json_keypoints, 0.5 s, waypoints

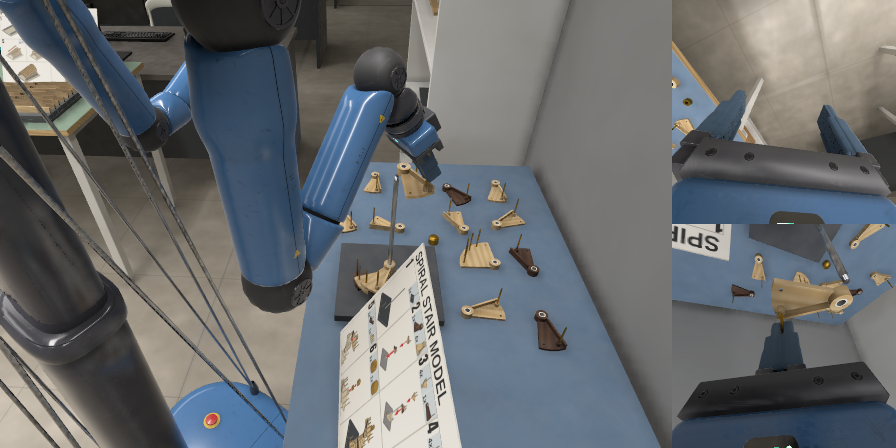R 419 -276 1101, 44 -24 -87, 48 88 0, 3. L 515 359 953, 0 0 -100, 0 100 0, 94. Base. Camera -225 -547 1544, 62 46 -64, 59 -81 -2
{"right": {"points": [366.7, -246.8, 1205.3, 413.9, -285.6, 1101.3, 424.8, -265.5, 1101.3]}, "left": {"points": [515.4, 359.2, 1072.6, 515.3, 416.2, 952.6, 515.4, 302.2, 952.6]}, "base": [0.0, 0.0, 0.000]}

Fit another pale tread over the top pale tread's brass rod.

{"right": {"points": [370.9, -234.0, 1193.3, 418.8, -271.2, 1089.3, 428.3, -253.6, 1089.3]}, "left": {"points": [515.7, 359.2, 1072.4, 515.6, 416.2, 952.4, 515.6, 302.2, 952.4]}, "base": [0.9, 0.5, 0.000]}
